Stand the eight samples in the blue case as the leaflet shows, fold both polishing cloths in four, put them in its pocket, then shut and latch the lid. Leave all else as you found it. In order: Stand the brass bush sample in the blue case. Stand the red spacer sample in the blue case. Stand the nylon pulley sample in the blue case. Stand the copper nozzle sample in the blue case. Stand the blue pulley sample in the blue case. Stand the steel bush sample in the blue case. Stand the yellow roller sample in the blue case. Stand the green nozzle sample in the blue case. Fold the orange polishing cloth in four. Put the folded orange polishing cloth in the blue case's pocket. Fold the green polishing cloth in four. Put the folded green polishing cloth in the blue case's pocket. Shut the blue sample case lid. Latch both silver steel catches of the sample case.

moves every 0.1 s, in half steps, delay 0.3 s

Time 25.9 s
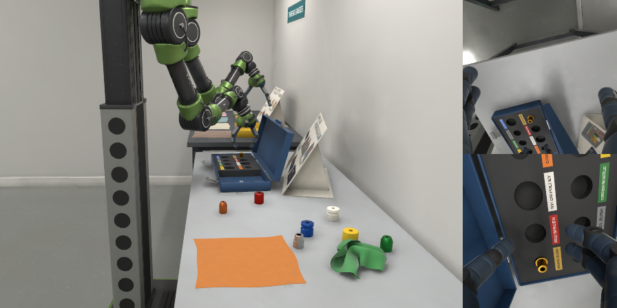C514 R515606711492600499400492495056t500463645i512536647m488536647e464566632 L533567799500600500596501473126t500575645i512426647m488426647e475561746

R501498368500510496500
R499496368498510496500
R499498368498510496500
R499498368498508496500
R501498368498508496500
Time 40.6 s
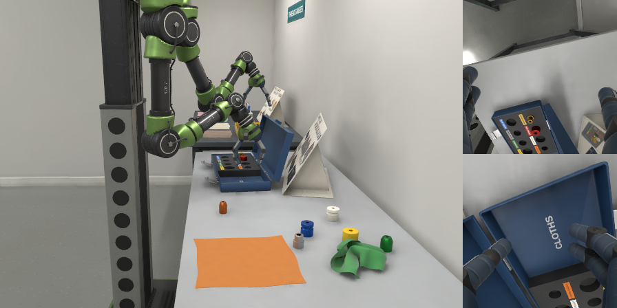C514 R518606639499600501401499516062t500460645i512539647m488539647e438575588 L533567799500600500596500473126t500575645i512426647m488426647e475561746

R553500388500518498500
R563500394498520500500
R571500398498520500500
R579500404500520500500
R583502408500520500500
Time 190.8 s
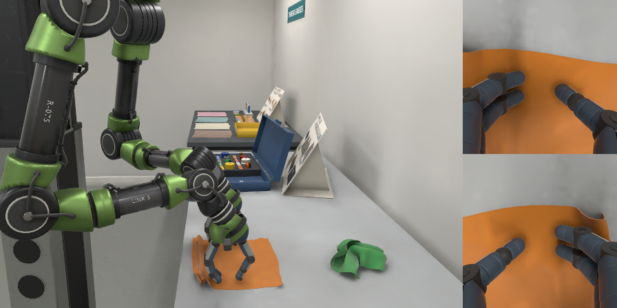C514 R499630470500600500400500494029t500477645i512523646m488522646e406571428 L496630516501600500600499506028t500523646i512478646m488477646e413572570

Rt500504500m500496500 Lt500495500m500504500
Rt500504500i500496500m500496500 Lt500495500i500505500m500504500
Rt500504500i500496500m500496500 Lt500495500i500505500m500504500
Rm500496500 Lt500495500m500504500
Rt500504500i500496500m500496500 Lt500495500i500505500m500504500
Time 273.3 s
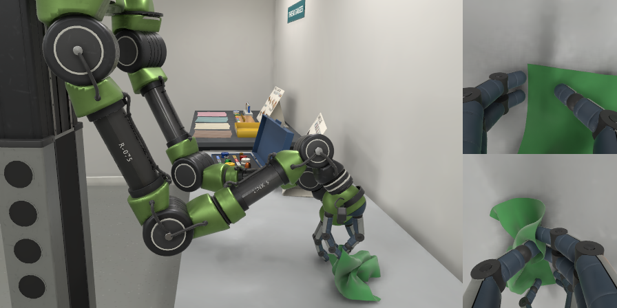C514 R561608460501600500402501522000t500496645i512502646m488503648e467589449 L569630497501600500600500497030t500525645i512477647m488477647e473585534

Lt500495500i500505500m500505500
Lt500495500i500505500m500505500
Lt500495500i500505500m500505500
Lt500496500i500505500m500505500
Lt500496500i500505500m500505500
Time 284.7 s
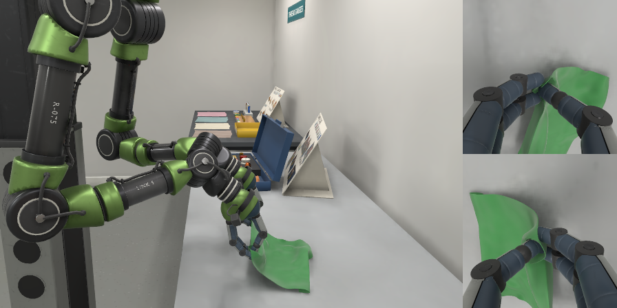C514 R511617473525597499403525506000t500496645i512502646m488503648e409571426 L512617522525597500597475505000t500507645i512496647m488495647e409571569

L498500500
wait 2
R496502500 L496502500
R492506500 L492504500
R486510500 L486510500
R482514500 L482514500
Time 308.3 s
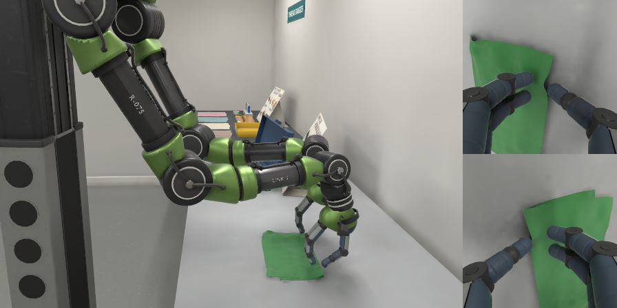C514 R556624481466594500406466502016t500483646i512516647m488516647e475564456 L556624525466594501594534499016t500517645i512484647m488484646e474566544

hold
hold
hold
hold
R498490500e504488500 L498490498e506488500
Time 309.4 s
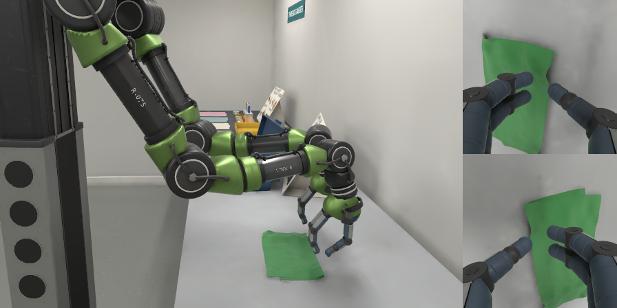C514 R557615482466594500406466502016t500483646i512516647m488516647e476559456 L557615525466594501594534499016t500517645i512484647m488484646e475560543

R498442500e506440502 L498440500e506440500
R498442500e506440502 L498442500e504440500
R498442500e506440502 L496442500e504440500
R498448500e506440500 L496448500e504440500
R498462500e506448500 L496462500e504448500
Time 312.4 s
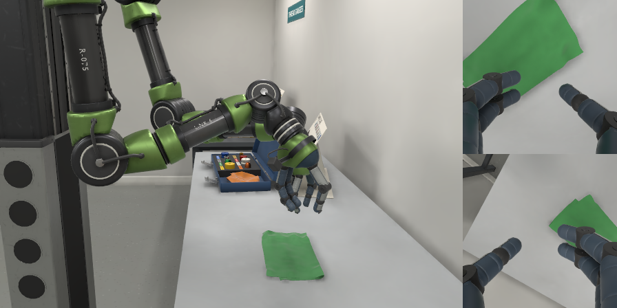C514 R538578455522597502431514571039t500471646i512527647m488527647e434550443 L547603514499600500565501576041t500530646i512471647m488471647e459546540

R472458470516536476500 L484530478500454500500
R472458472516534476500 L484532478500454500500
R472458470516534476500 L486532480500456500500
R472458470516536476500 L488532482500456502500
R472456470516536476500 L488532482500456502500
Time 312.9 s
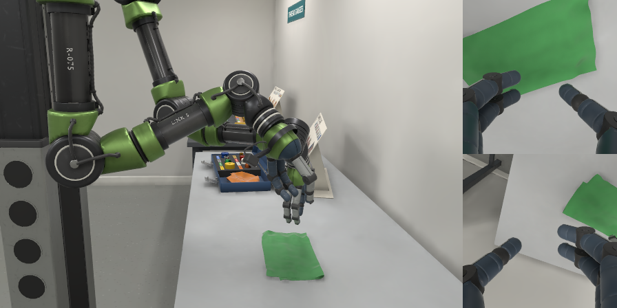C514 R533570448539592505453515587039t500471646i512527647m488527647e424550440 L544609509500600500538500592041t500530646i512471647m488471647e462544536

R472458472516536476500 L488538482500458500500
R474458472516534476500 L490544482500462500500
R474462474514532478500 L490554486500472500500
R478464478512528480500 L492560490500480500500
R482472484510522484500 L494554494500488500500
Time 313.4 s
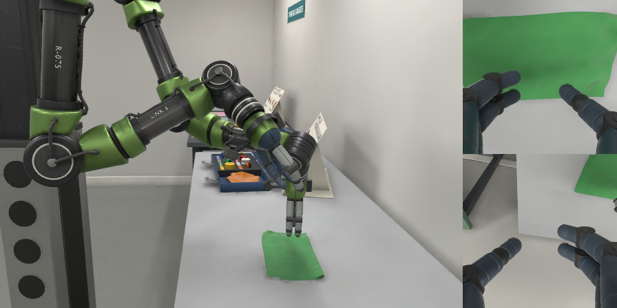C514 R528561442555583503478511597039t500471646i512527647m488527647e416549438 L542617505500600500509500600041t500530646i512471647m488471647e468541532

R488480490506516490500 L496540498500492500500
R492490494504510494500 L498522500
R494494498
hold
hold
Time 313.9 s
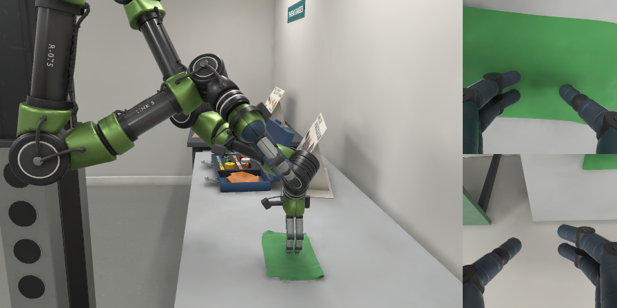C514 R526556439564577499494506600039t500471646i512527647m488527647e412548437 L541626504500600500499500600041t500530646i512471647m488471647e473538528

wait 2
L498502502
L498504500
L498506500
L498508500
L498510502
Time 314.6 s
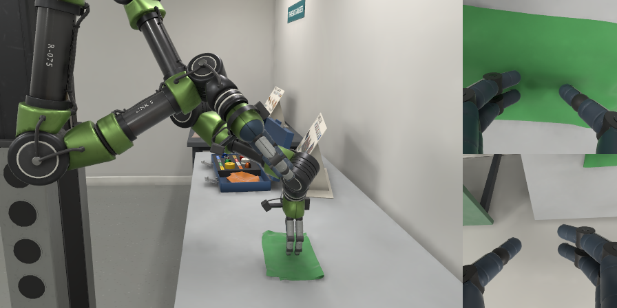C514 R525556438564577499495506600039t500471646i512527647m488527647e412548437 L541627504500600500499500600041t500530646i512471647m488471647e473538528

L500512502
L500510502
L500508500
hold
hold
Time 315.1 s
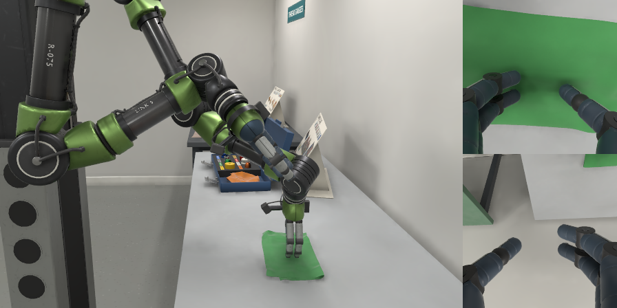C514 R525556438564577499495506600039t500471646i512527647m488527647e412548437 L541629504500600500499500600041t500530646i512471647m488471647e474537527

hold
Lm500499500
hold
Li500499500
Lt500496500i500504500m500503500
Lt500495500m500504500
Li500505500m500504500
Lt500495500i500505500m500504500
Lt500495500i500505500m500504500
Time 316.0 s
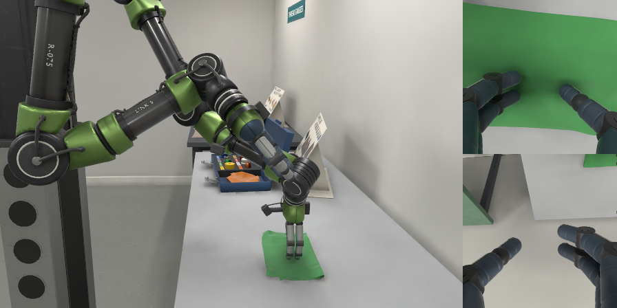C514 R525556438564577499495506600039t500471646i512527647m488527647e412548437 L541630504500600500499500600039t500529645i512472646m488472646e475537527

Lt500495500i500505500m500504500
Lt500495500i500505500m500504500
Lt500495500i500504500m500504500
Lt500495500i500504500m500504500
Lt500496500i500504500m500504500
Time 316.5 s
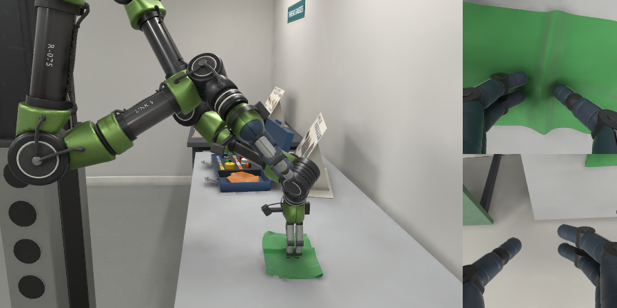C514 R525556438564577499495506600039t500471646i512527647m488527647e412548437 L541630504500600500499500600026t500522645i512479646m488478646e475537527

Lt500496500i500504500m500504500
Lt500496500i500504500m500504500
Lt500496500i500504500m500504500
Lt500496500i500505500m500504500
Lt500496500m500504500
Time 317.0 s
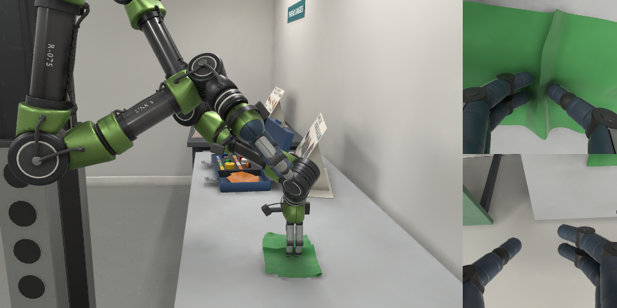C514 R525556438564577499495506600039t500471646i512527647m488527647e412548437 L541630504500600500499500600014t500515645i512485646m488484646e475537527

Lt500496500i500505500m500504500
Lt500496500i500505500m500504500
Lt500496500i500505500m500504500
Lt500496500i500505500m500504500
L496502502t500495500i500505500m500505500
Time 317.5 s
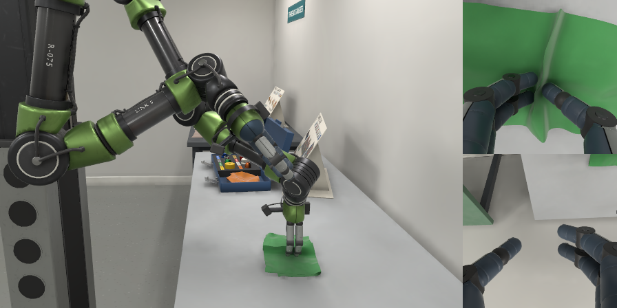C514 R525556438564577499495506600039t500471646i512527647m488527647e412548437 L541630504500600500499500600003t500510645i512490647m488489646e475537527

Lt500495500i500506500m500505500
Lt500500499i500507499m500506499
Li500503499m500507499
Lm500507499
Lt500494498i500505498m500503499
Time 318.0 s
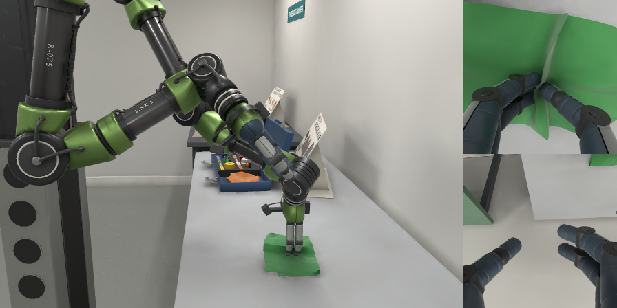C514 R525556438564577499495506600039t500471646i512527647m488527647e412548437 L541630504500600500499500600000t500509647i512495648m488493647e475537527

Lt500485494i500511495m500508495
Lt500478489i500517492m500514492
Lt500477487i500519490m500516491
Lt500478488
hold
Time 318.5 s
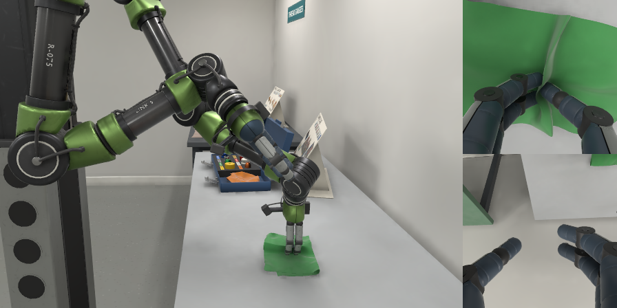C514 R525556438564577499495506600039t500471646i512527647m488527647e412548437 L541630504500600500499500600000t500508646i512496647m488495647e475537527

Li500518491
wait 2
L496494502
L496484502500502500500
L498464502500504500500
L498444504500506500500
L496426508500508500500
L492414512500510500500
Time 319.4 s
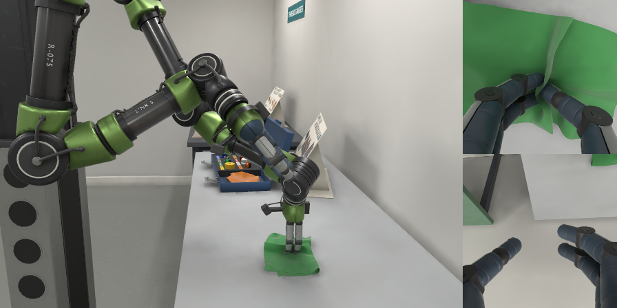C514 R525556438564577499495506600039t500471646i512527647m488527647e412548437 L541628504500600500500500600000t500507645i512496647m488495646e473538528

L490408516500516500500
L488406520500520500500
L486406526500524500500
L486408530500524500500
L482414540500524500500
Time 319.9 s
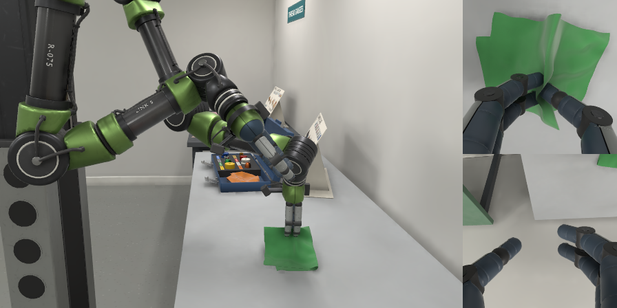C514 R525556438564577499495506600039t500471646i512527647m488527647e412548437 L540613506500600500507500600000t500507645i512496647m488495646e466543533

L480422552500520500500
L476438568
L476452578500502500500
L474468588500496500500
L474478592502494500500
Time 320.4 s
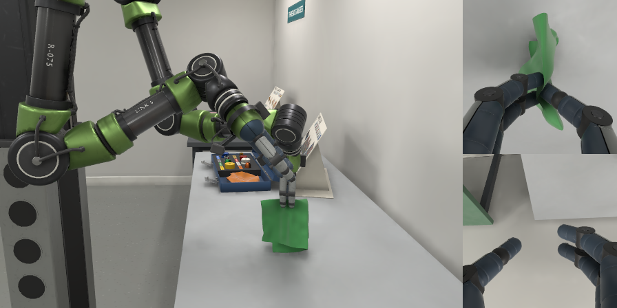C514 R525556438564577499495506600039t500471646i512527647m488527647e412548437 L537596513500600499523501597000t500507645i512496647m488495646e458546539

L472484592502492500500
L472486592502492500500
L472486594500492500500
L472488594500494500500
L472488594500494500500
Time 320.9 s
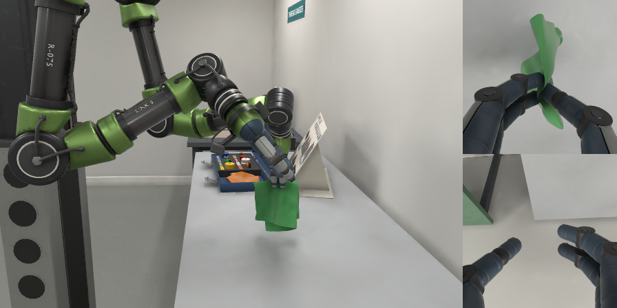C514 R525556438564577499495506600039t500471646i512527647m488527647e412548437 L533590530500600500520500598000t500507645i512496647m488495646e450549546

L474488594502494500500
L472488594502492500500
L474488592502492500500
L474490594502492500500
L476490594502492500500
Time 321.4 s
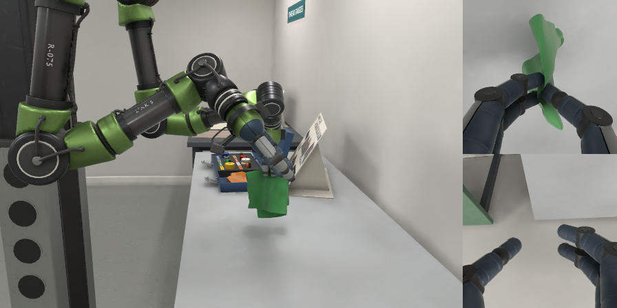C514 R525556438564577499495506600039t500471646i512527647m488527647e412548437 L528588549500600499516501599000t500507645i512496647m488495646e442550551

L476492594502492500500
L476494594500492500500
L478494596500492500500
L480496596502490500500
L480496596502490500500
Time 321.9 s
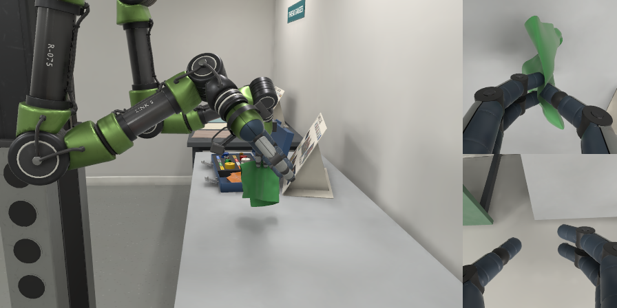C514 R525556439564577499495506600039t500471646i512527647m488527647e412548437 L524586568500600500510501600000t500507645i512496647m488495646e438550553

L480498594502490500500
L480498594502492500500
L480498596502492500500
L480496596502490500500
L480496596502490500500
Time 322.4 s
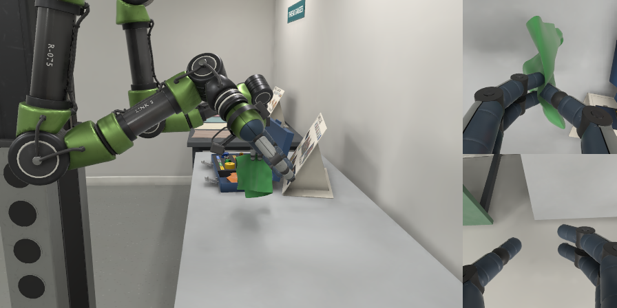C514 R525556439564577499495506600039t500471646i512527647m488527647e412548437 L520586588500600499503501600000t500507645i512496647m488495646e438550554

L482498596502490500500
L484498596502490500500
L486500596500492500500
L488500596500492500500
L490502596502492500500
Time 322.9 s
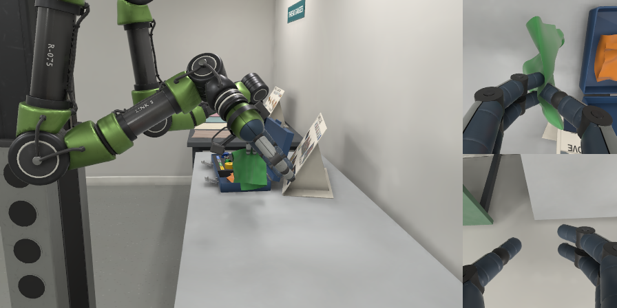C514 R525556439564577499495506600039t500471646i512527647m488527647e412548437 L517586607500600499497500600000t500507645i512496647m488496646e442550557

L492502596502490500500
L494504588
L494504578502492500500
L494502560
L496500542
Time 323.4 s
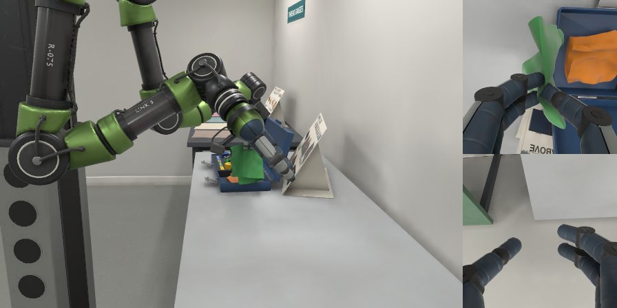C514 R525556439564577499495506600039t500471646i512527647m488527647e412548437 L516586627499600499491501600000t500507645i512496647m488496646e449549563

hold
L498498510500498498500
hold
hold
hold
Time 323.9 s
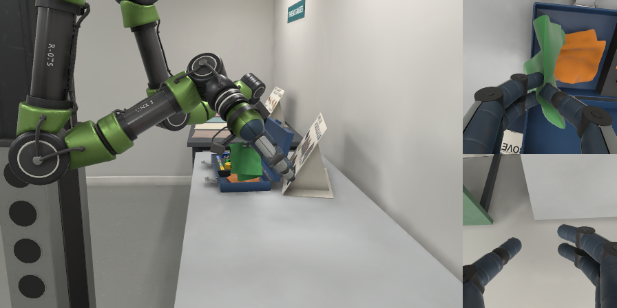C514 R525556439564577499495506600039t500471646i512527647m488527647e412548437 L516587637500600500488500599000t500507645i512496647m488496646e451548567

hold
hold
hold
hold
hold
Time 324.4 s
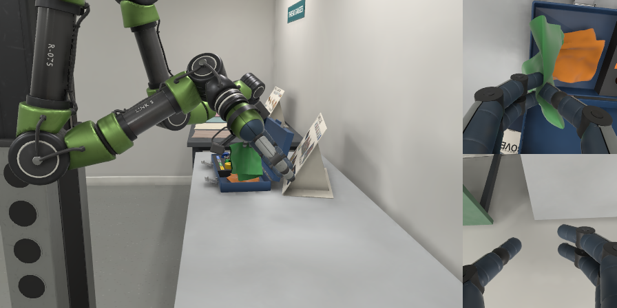C514 R525556439564577499495506600039t500471646i512527647m488527647e412548437 L516587637500600499487501599000t500507645i512496647m488496646e452548567

hold
hold
hold
hold
hold
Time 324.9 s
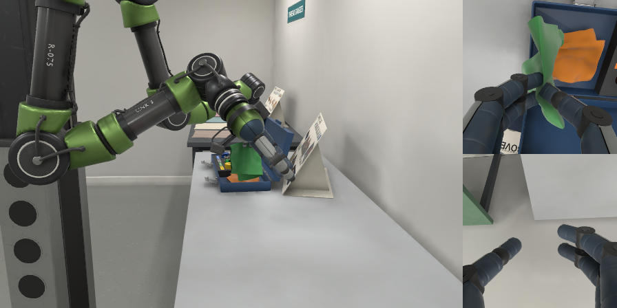C514 R525556439564577499495506600039t500471646i512527647m488527647e412548437 L516587637500600500487501599000t500507645i512496647m488496646e452548567

hold
hold
L498498498
hold
hold
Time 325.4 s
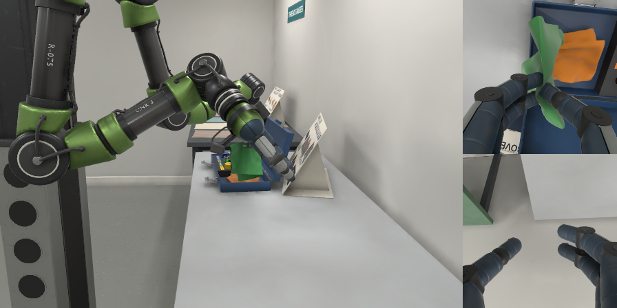C514 R525556439564577499495506600039t500471646i512527647m488527647e412548437 L516587637500600500487501599000t500507645i512496647m488496646e452548567

hold
hold
hold
hold
hold
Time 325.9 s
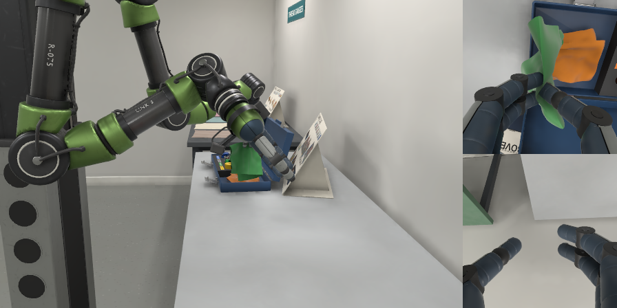C514 R525556439564577499495506600039t500471646i512527647m488527647e412548437 L516587637500600500487501599000t500507645i512496647m488496646e451548567

hold
hold
hold
hold
hold
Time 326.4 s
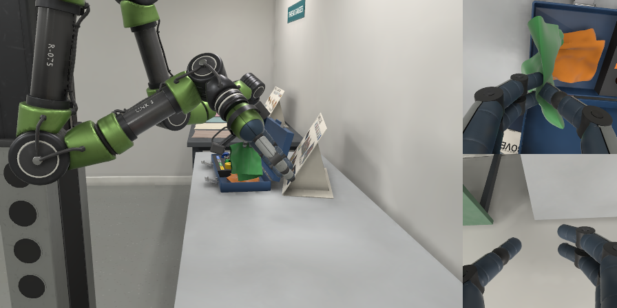C514 R525556439564577499495506600039t500471646i512527647m488527647e412548437 L516587637500600500487501599000t500507645i512496647m488496646e451548567

hold
hold
hold
hold
hold
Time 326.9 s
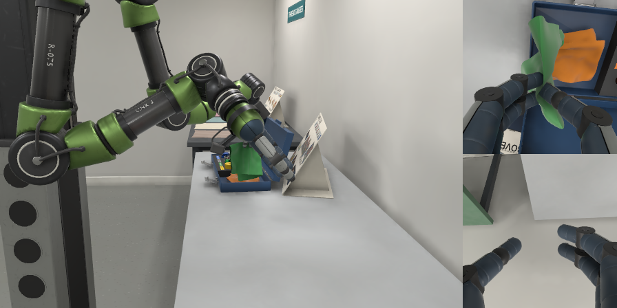C514 R525556439564577499495506600039t500471646i512527647m488527647e412548437 L516587637500600500487501599000t500507645i512496647m488496646e451548567

hold
L498502500
L498506500
L498514502
L498524506
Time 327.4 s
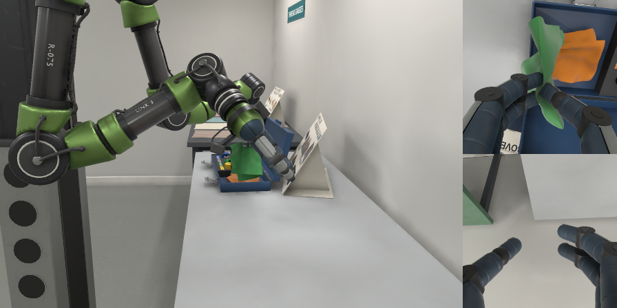C514 R525556439564577499495506600039t500471646i512527647m488527647e412548437 L516587637500600500487501599000t500507645i512496647m488496646e451548567

L496532508502500500500
L496538510
L496540512
L496540516
L496538520500498500500
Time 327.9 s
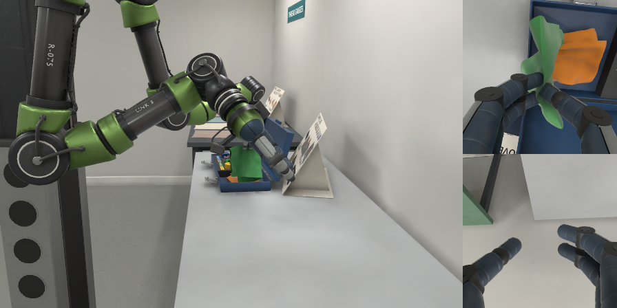C514 R525556439564577499495506600039t500471646i512527647m488527647e412548437 L516592639500600500487500599000t500507645i512496647m488496646e451548567

L496538522500496500500
L496536524
L494536526502496500500
L494534528
L494534528
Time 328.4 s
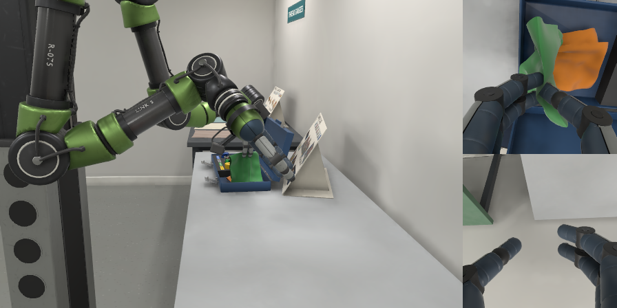C514 R525556439564577499495506600039t500471646i512527647m488527647e412548437 L515599642500600500486500599000t500507645i512496647m488496646e452547569

L494532528500496500500
L494534528
L494532528
L494532528500496500500
L494532530
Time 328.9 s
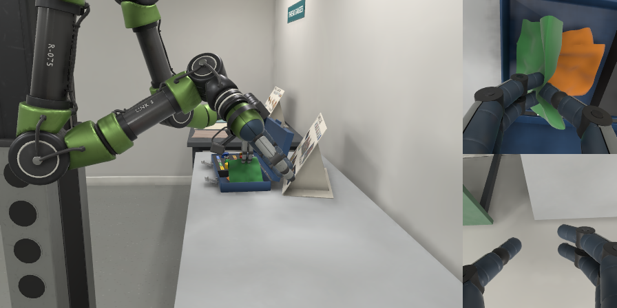C514 R525556439564577499495506600039t500471646i512527647m488527647e412548437 L515608649499600500484500599000t500507645i512496647m488496646e455546572

L494532532502496498500
L494530532502496498500
L494530532
L494526532500496500500
L492526534500496500500
